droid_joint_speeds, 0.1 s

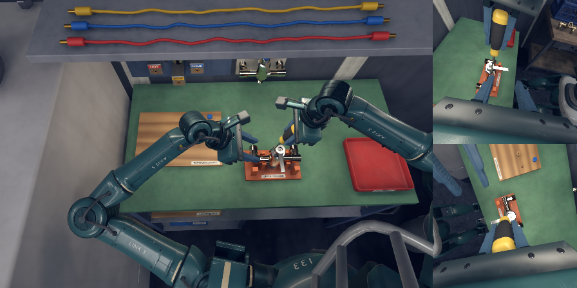R joints 112 2 -86 71 -68 89 -26, 448 98 311, 1 21 -98, 99 14 4, 29. L joints 113 76 -94 119 -49 65 -37, 390 189 306, 15 -72 -68, -98 -21 0, 46. Torso joints 420. Base. Camera 88 240 994, 40 7 -91, 19 -98 1

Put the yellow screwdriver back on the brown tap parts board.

[-0.33, 0.25, 0.33, 0.41, -0.16, -0.24, -1.79, 1.00, 0.00, 0.00, 0.00, 0.00, 0.00, 0.00, 0.00, 0.59, 0.000, 0.000, 0.000, 0.00]
